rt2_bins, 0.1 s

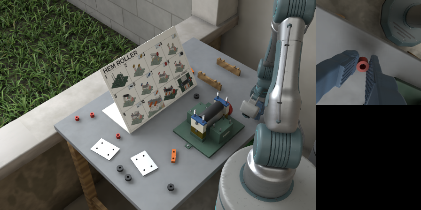R 296 -288 29, -1 5 -100, -29 96 5, 17. Base. Camera -291 669 1189, 56 -42 -72, -62 -78 -3

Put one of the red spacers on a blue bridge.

0 131 134 147 129 129 142 254 128 128 128
